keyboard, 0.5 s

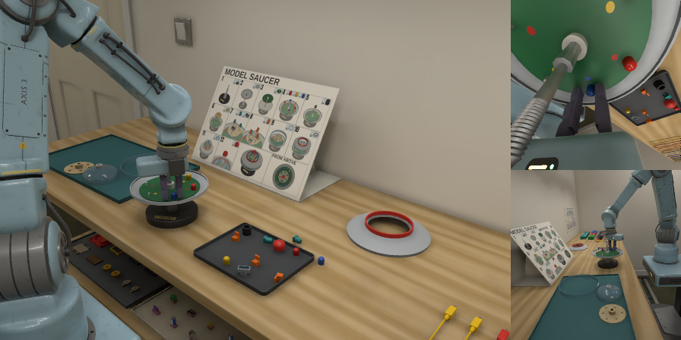R -176 461 915, 0 100 0, 95 0 32, 19. Base. Camera 552, 0 41 91, 100 0 0

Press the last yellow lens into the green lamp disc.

> d2 r12
